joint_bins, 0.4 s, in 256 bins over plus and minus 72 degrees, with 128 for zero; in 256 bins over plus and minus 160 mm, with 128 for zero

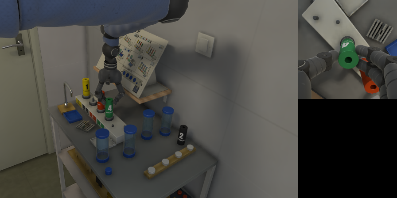R joints 89 30 -115 87 -64 0 40, 818 -175 160, 0 2 -100, -30 95 2, 30, tips 0 -27 176, 15 24 178, -15 27 178. Torso joints 927. Base. Camera -124 -708 814, 81 28 -51, 37 -92 8

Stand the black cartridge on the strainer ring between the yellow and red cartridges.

128 128 128 128 128 128 128 82 128 122 128 128 136 128 128 134 128 128 128 128 128
